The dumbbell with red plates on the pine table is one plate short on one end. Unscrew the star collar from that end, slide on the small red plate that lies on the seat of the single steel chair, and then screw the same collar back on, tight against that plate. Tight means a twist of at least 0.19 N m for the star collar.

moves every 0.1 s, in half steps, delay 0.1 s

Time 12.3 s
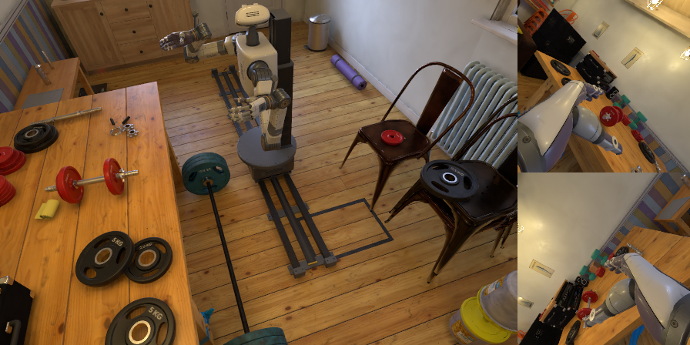C548 R379669637478496403403503522096t515488623i521606624m504606625r487607622l472604602e378728724 L466687518401502511511516598096t515512623i521394624m504394625r487393622l472396602e504771553

hold
B500502500
B500507499
B500514499
B500522498
B500530498
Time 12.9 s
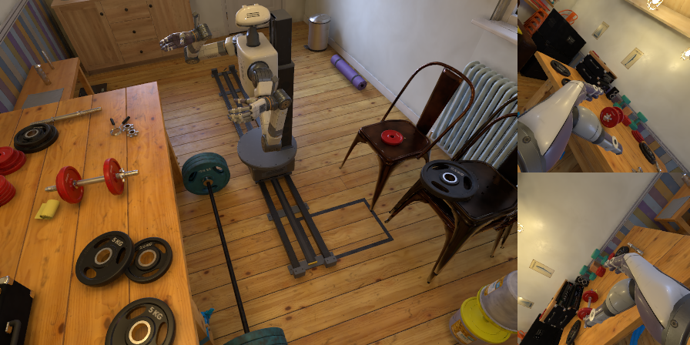C548 R380669634478496403403503522096t515488623i521606624m504606625r487607622l472604602e379728722 L466686515401502511511517598096t515512623i521394624m504394625r487393622l472396602e504771550

B500537497
B499543496
B499548495
B500554495
B499559495
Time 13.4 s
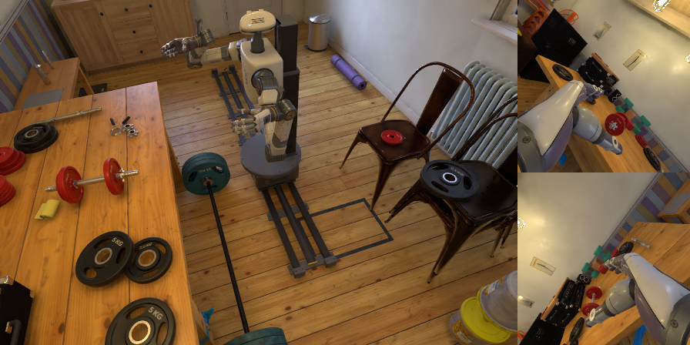C548 R386669614476496403403503524096t515488623i521606624m504606625r487607622l472604602e386728704 L471686494401502512513517598096t515512623i521394624m504394625r487393622l472396602e509771531

B498564495
B498567494
B498570494
B498573494
B497574494
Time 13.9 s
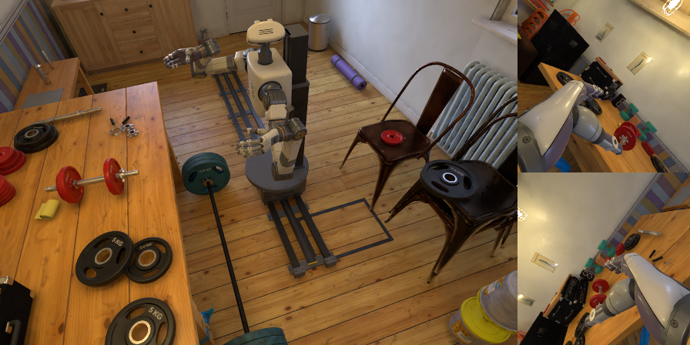C548 R396669584474496403403503526096t515488623i521606624m504606625r487607622l472604602e397728674 L478686462401502514515517598096t515512623i521394624m504394625r487393622l472396602e517771499

B497575493
B497575493
B496574494
B495573494
B496570494
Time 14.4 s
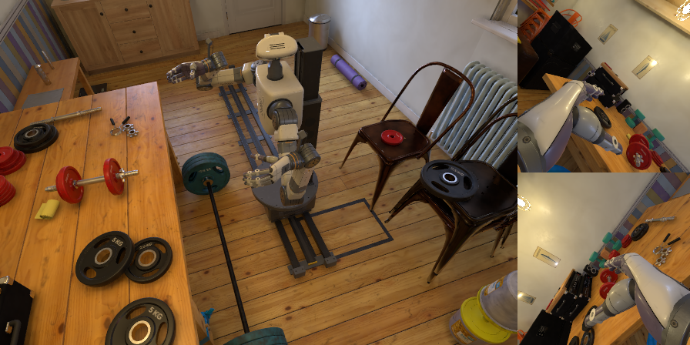C548 R407669549472496404404503528096t515488623i521606624m504606625r487607622l472604602e410728640 L486687425401502517517516597096t515512623i521394624m504394625r487393622l472396602e526771461

B496566494
B495563494
B495559495
B496554495
B496547496
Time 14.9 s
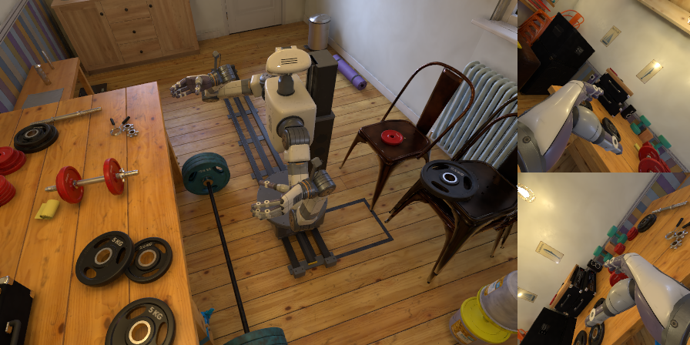C548 R417669519470496405405503530096t515488623i521606624m504606625r487607622l472604602e422728609 L494687394402501519519516597096t515512623i521394624m504394625r487393622l472396602e534771428

B496542496
B497536497
B498530498
B498522498
B498514498
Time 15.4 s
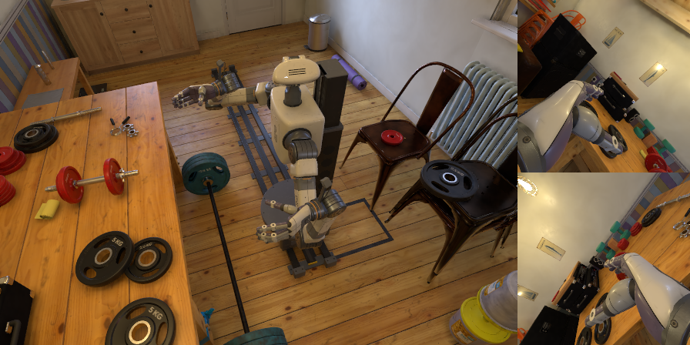C548 R422669501469497405405503531096t515488623i521606624m504606625r487607622l472604602e429728590 L498687375402502520520516597096t515512623i521394624m504394625r487393622l472396602e539771408

B499507499
hold
hold
hold
hold
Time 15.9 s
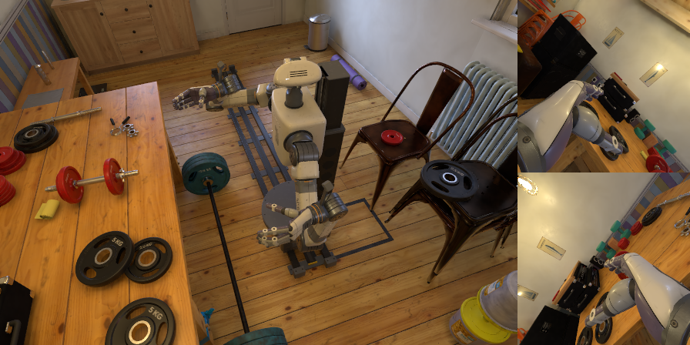C548 R423669500469496405405503531096t515488623i521606624m504606625r487607622l472604602e431728587 L498687373402502520520516597096t515512623i521394624m504394625r487393622l472396602e540771404

hold
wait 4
R498502498504500501500
R499504496507500504500
R497508493513500507500e500500498
R496510489516498510500e501504496
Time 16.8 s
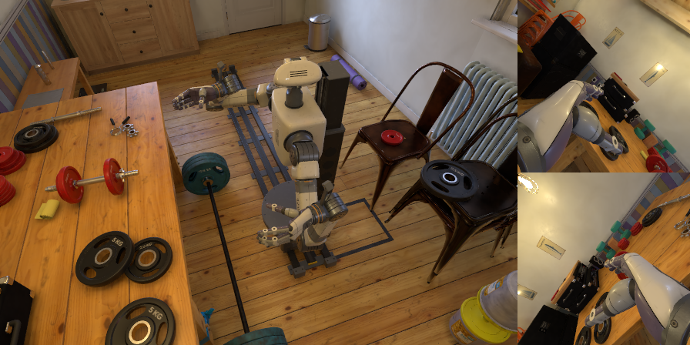C548 R423669499469498405405501531096t515488623i521606624m504606625r487607622l472604602e431727587 L498687373402502520520516597096t515512623i521394624m504394625r487393622l472396602e540771404

R493514486522498511500e501502496
R493518484528498512500e498502498
R494522482533498516500e498498498
R492524480537498519500e498498498
R488526479540496521500e500496498
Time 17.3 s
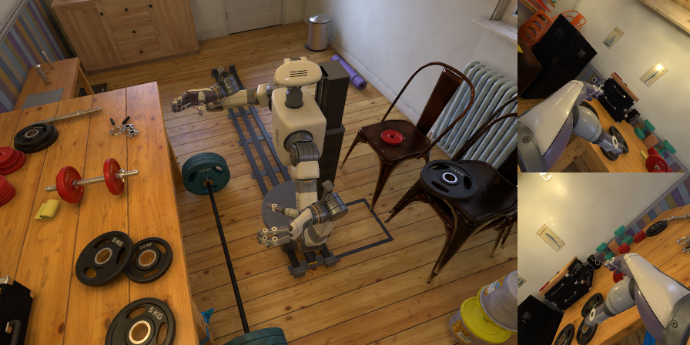C548 R422674496470515406405485528096t515488623i521606624m504606625r487607622l472604602e431728586 L498687373402502520520516597096t515512623i521394624m504394625r487393622l472396602e540772404

R488530479544496524500e500498498
R486536478548494525500e501500496
R486536478551494528500e499500494
R484540478555492529500e499500494
R482542480558492532500e499498496
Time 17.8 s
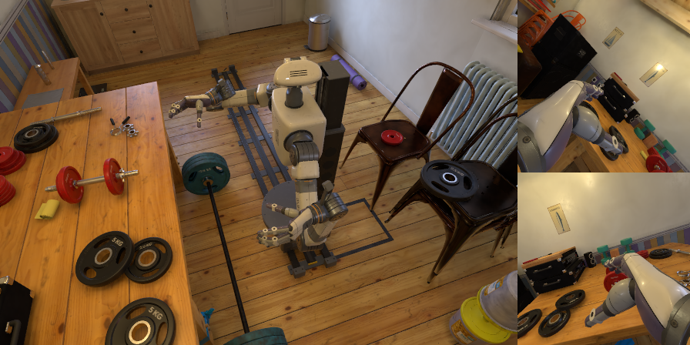C548 R419683491467543416411457513096t515488623i521606624m504606625r487607622l472604602e431727586 L498687373402502520520516597096t515512623i521394624m504394625r487393622l472396602e539771404

R482544482560490532500e499498496
R481546483562488534500e499500496
R479548485566486535500e498500498
R476548486565484537500e499500494
R474548488567482538500e500500492
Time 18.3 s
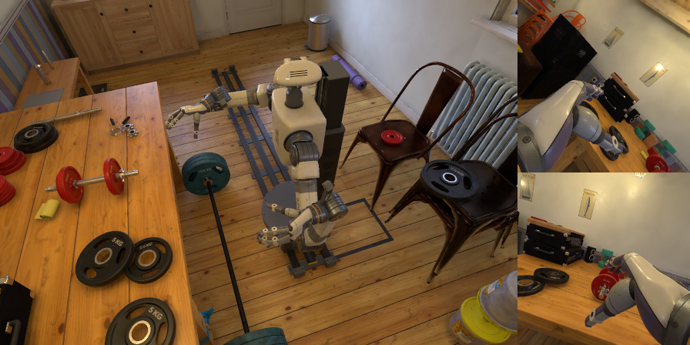C548 R413695487457570443427436476096t515488623i521606624m504606625r487607622l472604602e430727584 L498687373402502520520516597096t515512623i521394624m504394625r487393622l472396602e540772404

R474546490567482538500e499500494
R471544491569480540500e499496494
R473544494569480540500e499498496
R470544497569478540500e499498494
R470540497567476540500e500500498
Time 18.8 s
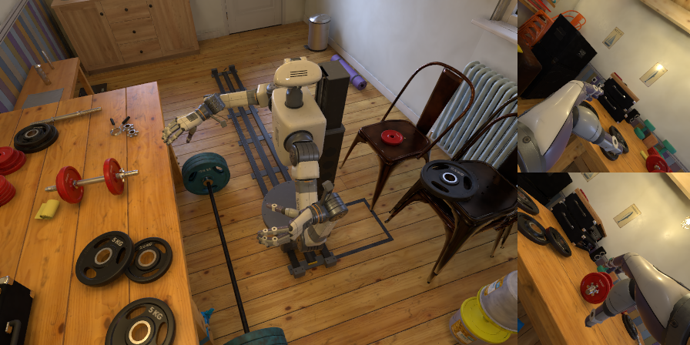C548 R406707486437575480457445429096t515488623i521606624m504606625r487607622l472604602e430727583 L498687373402502520520516597096t515512623i521394624m504394625r487393622l472396602e540772404

R470538497565476537500e499500494
R470536495565474537500e500498492
R471534493563474537500e499500496
R470530495561472536500e500500498
R472528496560474534500e499500494
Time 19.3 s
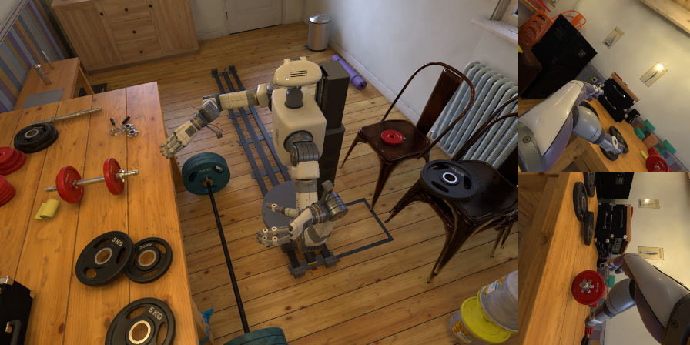C548 R397716486416555502488485402096t515488623i521606624m504606625r487607622l472604602e430726582 L498687373402502520520516597096t515512623i521394624m504394625r487393622l472396602e540771404

R472526496558474534500e499498494
R475524494555474531500e499498494
R475522494553474530500e500500500
R477522493549474527500e500500500
R479520493546476525500e500502500
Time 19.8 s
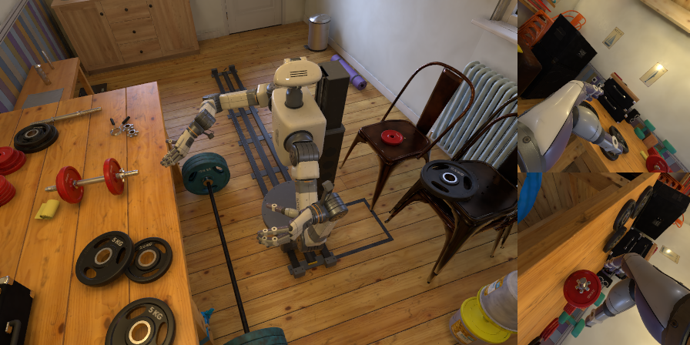C548 R390721484404527502508534406096t515488623i521606624m504606625r487607622l472604602e430726581 L498687373402502520520516597096t515512623i521394624m504394625r487393622l472396602e540771404

R481518492542478524500e499498494
R483516492540478523500e500500500
R485514493534480520500e500500500
R487514495531482517500e500500500
R489512493528486514500e499498496
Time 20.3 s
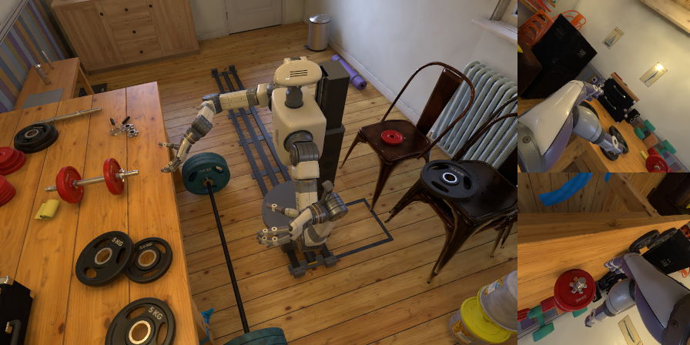C548 R385725482401508489513567427096t515488623i521606624m504606625r487607622l472604602e430726580 L498687373402502520520516597096t515512623i521394624m504394625r487393622l472396602e540771404

R491510494524488512500e499498496
R495508495518490510500e500502500
R495506497513490507500e500500500
R496504499509494504500
hold
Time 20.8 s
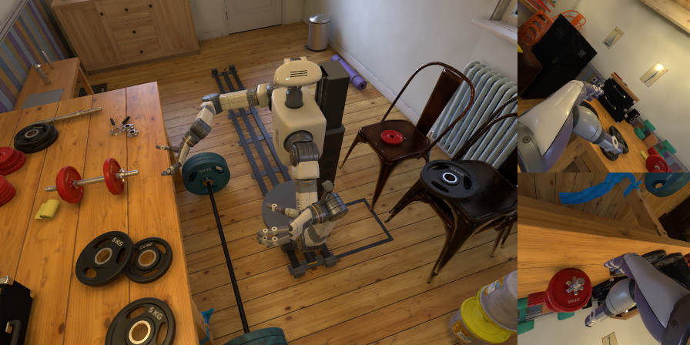C548 R383727480402501479513580442096t515488623i521606624m504606625r487607622l472604602e430726579 L498687373402502520520516597096t515512623i521394624m504394625r487393622l472396602e540771404

R500502500
R500500500500500500500
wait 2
R498500500 L498500502
R496504499 L479502512495502497500
R494506499 L455504527489506493500
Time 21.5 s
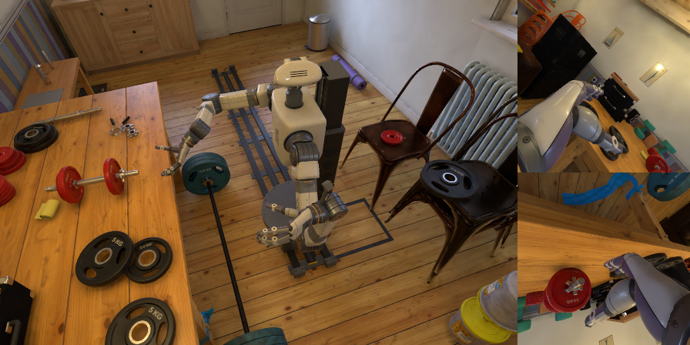C548 R383727480402500478513582444096t515488623i521606624m504606625r487607622l472604602e430726580 L498687374402502520520517597096t515512623i521394624m504394625r487393622l472396602e540772404

R492508498 L430504539484508490500
R490506498 L415506549482508488500
R490506498 L408506553480510487500
R492506498 L408506555478510487500
R492508498 L406506555478510487500
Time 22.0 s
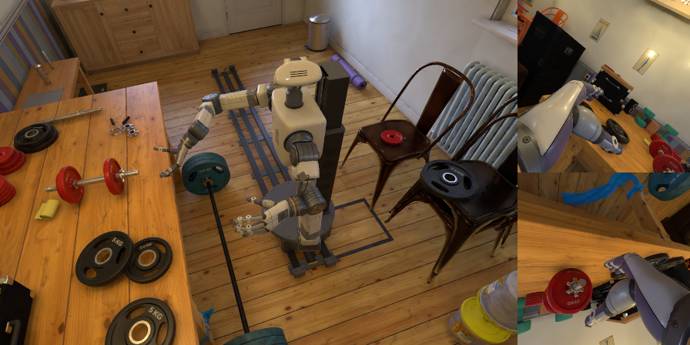C548 R381729480402500478513582444096t515488623i521606624m504606625r487607622l472604602e430726579 L479688385405515526530528591096t515512623i521394624m504394625r487393622l472396602e539772404

R492506498 L408506553478510487500
R490506498 L408506555480510487500
R490506498 L408506555480510487500
R488508497 L408506553478510487500
R488508497 L408506553478510487500
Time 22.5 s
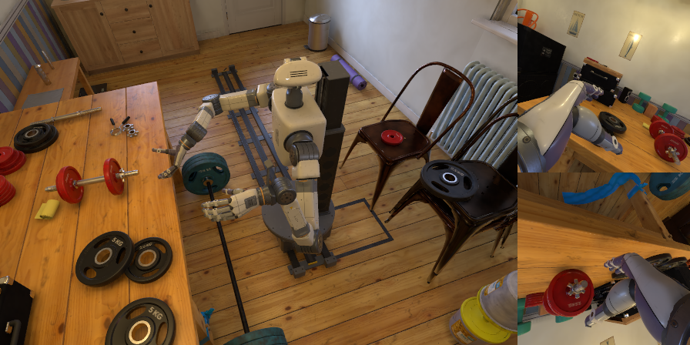C548 R378730479402500478513582444096t515488623i521606624m504606625r487607622l472604602e430727579 L455691398410531530541540582096t515512623i521394624m504394625r487393622l472396602e538766399

R489508495 L408506553480510487500
R489508495 L406506555480510487500
R487508495 L406504555478510487500
R486508497 L406504553478510487500e450422466
R488508497 L409504551480510489500
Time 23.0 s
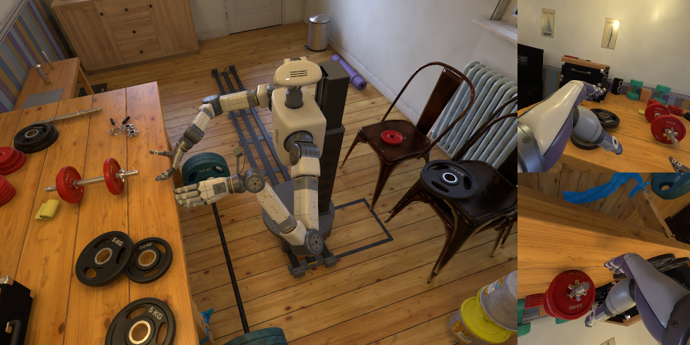C548 R375732478402500478513582444096t515488623i521606624m504606625r487607622l472604602e430728578 L432693412417547531554548569096t515512623i521394624m504394625r487393622l472396602e533748388

R488506497 L406506553480510489500t500495501i500505501m500506500r500506500l500504502
R488506497 L406506555480510487500t500489501i500512501m500512500r500512500l500509505
R486504497 L405504557480510487500t500487501i500514501m500512500r500512500
R487504495 L403504558478510487500t500487500i500511500m500512500r500512500l501506503
R489504495 L405504557478510487500t500488500i500511500m500512500r500512500l501509503
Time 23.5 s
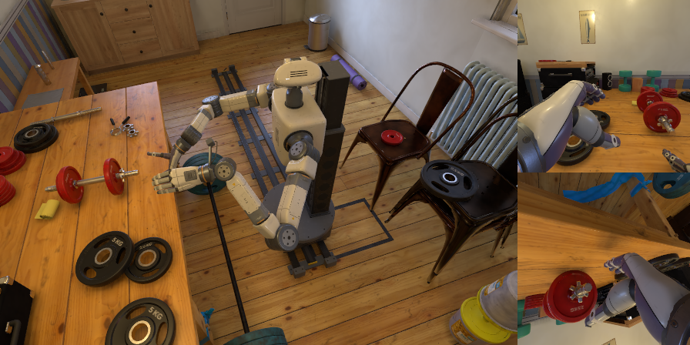C548 R372734477402500478513582444096t515488623i521606624m504606625r487607622l472604602e430728577 L409695426426561529565553555078t515500624i521408626m504406625r488405622l472404607e511739388

R489502493 L405504557478510487500t500495500i500502500m500502500r500507500
R489504495t500505501i500495501m500494500r500494500l500496502 L405504557478510487500t501483500i500509500m500505500r500506500l500508501
R489504495t500504501i500496501m500499500 L405506557480510489500t500495500i500502500m500502500
R489504495t500518504i500490503m500493501r500493500l500495503 L405506557480510489500t501482498i500510499m500507499r500502500l500502500
R489502495t500506500i500494500m500495500r500495500l500496502 L405506557480510487500t499505500i500499500m500502500
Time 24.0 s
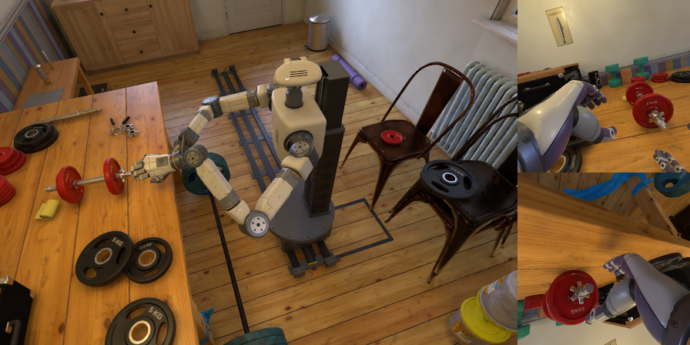C548 R369735476402500478513582444095t515492624i521601625m504603625r488601622l472601604e430728575 L386698439436574522575553539053t516484625i521418626m504415625r488416622l473415609e486733400

R491502496i500496500m500496500r500496500l501500500 L405504558478510487500m500501500
R492502498t500497498m500496499l500498501 L405504557478510487500
R493502496t500506501i500498500m500496500 L407506557480510489500
R495502497t500499500i500500499m500498500l500498501 L405506557480510489500
R495502497 L405506558480508489500
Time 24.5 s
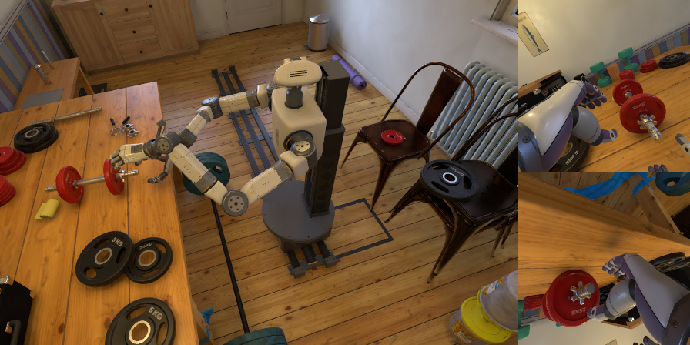C548 R367735475402500478513582444079t515501625i521595626m504596625r488597622l472597606e430728574 L362700453447584513584549522056t515489625i521417626m504417625r488417622l473415609e467723416

R494502499 L403506558478508487500
R492500498i500501500 L407506557480510487500
R495500497 L419506549482510490500
R495500497 L438504539487506493500
L465502521493502496500
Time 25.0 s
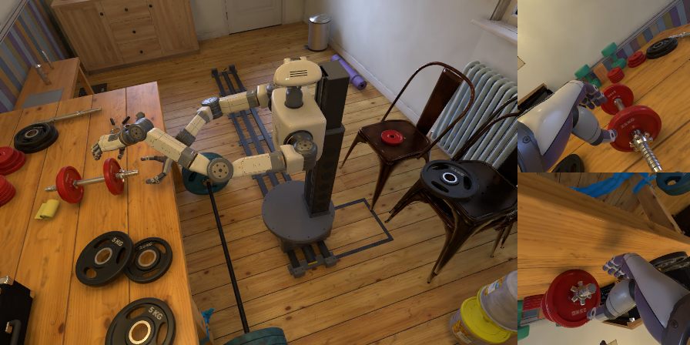C548 R365736474402500478513582444083t515498624i521596625m504596625r488597622l472597606e430728573 L341702466458591502590542507057t515489625i521417626m504417625r488417622l473415609e455706442

hold
hold
hold
hold
Re503516495
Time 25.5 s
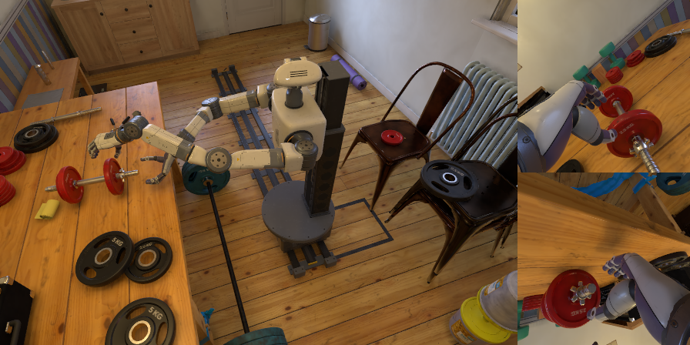C548 R365736474402500478513582444083t515498624i521596625m504596625r488597622l472597606e430728572 L338702467459591500591541505057t515489625i521417626m504417625r488417622l473415609e453700450

Re509538488
R500502498e515556481
Re518558475
Re523562472
Re525558471
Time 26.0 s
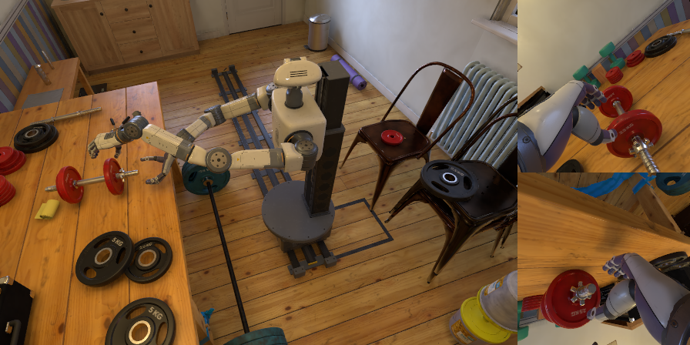C548 R365736474402501478513582444083t515498624i521596625m504596625r488597622l472597606e432737569 L338702467459591500591541506057t515489625i521417626m504417625r488417622l473415609e453701450

Re520542476
R500500500
R500500500502500502500
R500500500
hold
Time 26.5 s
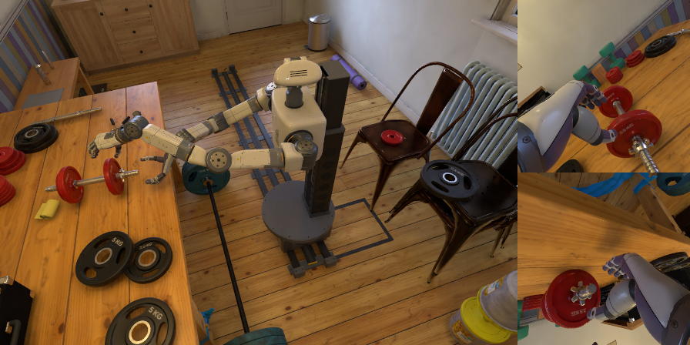C548 R365736474402500478513582444083t515498624i521596625m504596625r488597622l472597606e436745565 L338702467459591500591541506057t515489625i521417626m504417625r488417622l473415609e453701450

hold
R484500498504500501500t500501500i500499500r500496500l500497501 L496514501
R464502496508500502500t500510501i500494501m500497500 L491528502
R444504492510500502500t500503500i500496500l500499501 L487542503
R435506487512500501500t500511501i500493501m500496500l500500501 L485544505500500502500
R433502487t500498500i500501500m500499500 L485544503
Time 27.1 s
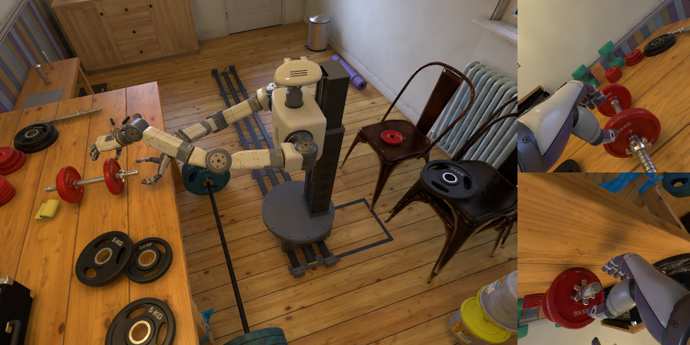C548 R359736473402500478512585448074t515504625i521592626m504594625r488593622l472594607e435742562 L336706468459591500591541506057t515489625i521417626m504417625r488417622l473415609e453703450

R440500486 L485540503t500495500i500505500m500505500r500505500l500505500
R449500491t500495499 L485538501
R459500493t500500499i500497500m500495500r500495500l500495501 L485532501m500505500r500505500l500505500e500498510
R471498493l500495501 L488526499t500496500i500505500m500505500r500505500l500505500
R480500496t500504500m500495500r500495500l500495501 L490518498t500496500i500506500m500505500r500505500l500505500
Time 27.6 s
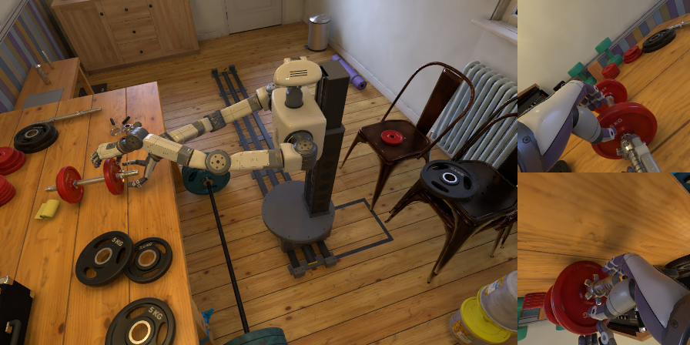C548 R345737470402500478511586451074t515502625i521592626m504592625r488592622l473591609e434734554 L332716468458591500591542505048t515484625i521422626m504422625r488421622l473420609e452706453

R491498496t500505500i500497500m500495500r500495500l499499499 L496510501t500496500i500506500m500505500r500505500l500505500
Rt500505500m500495500r500495500l499502499 Lt500496500i500506500m500505500r500505500l500505500
Rt500504500i500497500m500500499r500495500l499503498 Lt500495500i500506500m500505500r500505500l500505500
R500500502t500504500i500497500m500501500r500495500l499503498 Lt500495500i500506500m500505500r500505500l500505500
Rt500505500r500495500l499503498 L500500500t500495500i500506500m500505500r500505500l500505500
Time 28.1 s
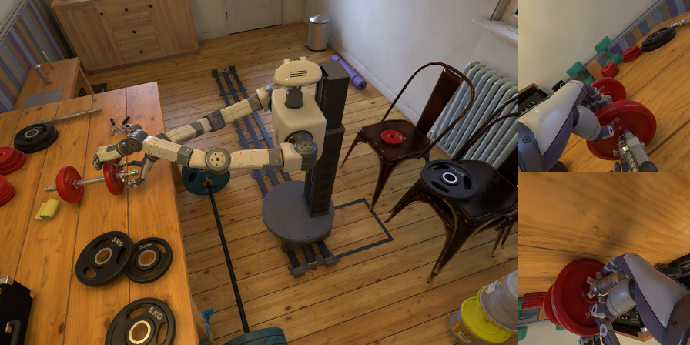C548 R342736469402501478512586451063t515508624i521587626m504586625r488583622l474582611e434732552 L331719468458591500591542505034t515479625i521430626m504430625r488429622l473428609e452706454

Ri500497499r500495500l499508498 Lt500495499i500501499m500505500r500505500l500505500
Rt500504500i500497500r500495500 Lt500494500m500505500r500505500l500505500
Rt500504500i500501500r500495500 Lt500495500m500505500r500505500l500505500
R500500500t500504500r500495500 Lt501493498i500507499m500502499r500504500
Rt500504500r500495500 Lt502480493i499515497m500505497r500503499
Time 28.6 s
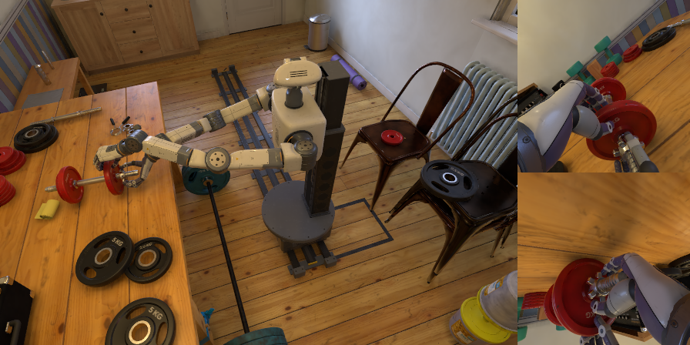C548 R342737470402501478512586451056t515514624i521583626m504587625r488576622l473590609e434732552 L331719468458591500591542505025t515473625i521431625m504435626r488436622l472436609e452705455

Rt500504500r500495500 L506500501t504467486i499522493m500509495r500506498
Rr500495500 L514500503t504465484i499522492m500510495r501506498e504512466
Rt500503500r500495500 L520498504i500523492m501512496l500502500
Rt500503500r500495500 L521498505t503467485
Rt500503500r500495500 L519500506i499523492
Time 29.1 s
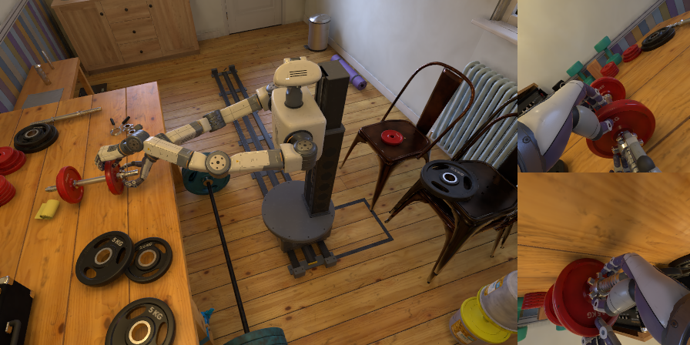C548 R342737470402501478512586451052t515519624i521585626m504587626r488568622l473590609e434732552 L333719469458591500591542505020t516469623i521433626m504435625r488437622l472438609e453707450

Rt500499500r500501500 L515500505r500506498
Rt501513497i500493499m500496499r500516500
Rt502527492i500485499m500492499l500499500 L509500504t502471487i499526491m500514494r500509497
Rt504537487i500480498m500489499l500498501
Rt503534488i500484498m500490499
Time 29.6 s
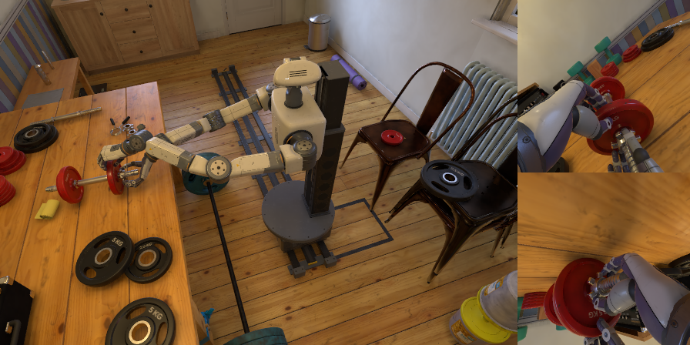C548 R342736470402500478511586451045t515523624i521581625m504585625r488576622l473590609e434732552 L335719469457590500590542505019t516466623i520431626m504434626r487435622l472439609e454709446

Rt503535487i500483497m500486498r500498500l500498501
Rt503535486m500485497r500497500l500499500
hold
R502506500504500501500i501486497l500501500
R502506500510500502500 Lt502473488i501527490m501515493r502510496
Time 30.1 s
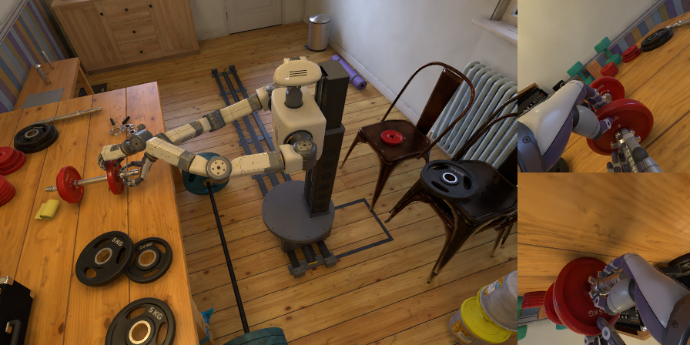C548 R342736470403500478511586451041t516525624i519576625m504586625r488578622l473585610e434732552 L335719469457591500590542505019t515466623i519431626m504434626r486435623l472439609e454709446

R502506500518500504500 Lt504470486i501525492m501513495r501508497
R502506500526502504500e498474491
R504506501532502505500t500535486 L507500504
R503506503538502506500e497460485 L507500504
R503506503543500508500e498450481
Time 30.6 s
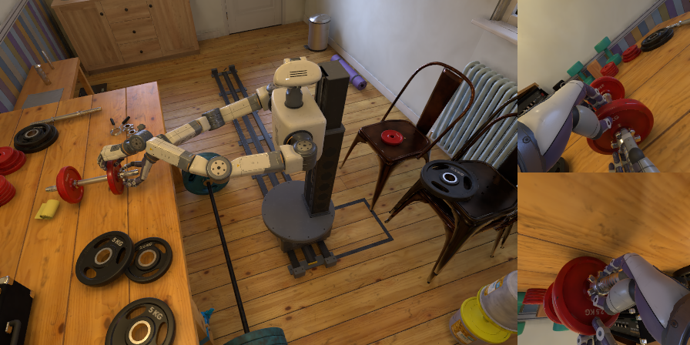C548 R342736469403500478508593464041t520525624i518576625m504584625r488578622l473587610e433727550 L335719469458591500590542505019t516465623i521430627m504433626r487434623l472439609e454710446

R503506503551500509500t496535486i503486498e501442469
R503506503555502510500e510446463
R503506503557502511500
R502506502551502509500 L503500503
R502506502541500507500 L500500502
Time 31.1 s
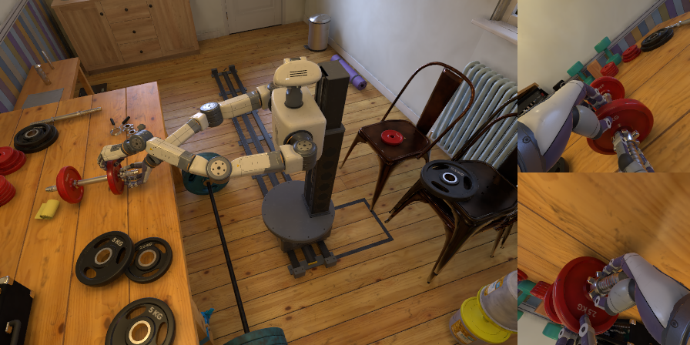C548 R342736469403500478499600504040t514525624i521575625m504585625r488578622l473587610e435715542 L335719469457591500590542505018t516465622i521430627m504433626r487434623l472439609e454710446

R502506502528500504500 L494500501
R502506502516500504500 L486500499
L482500498500500500500
L486502499i499524491r501506498
L492502500
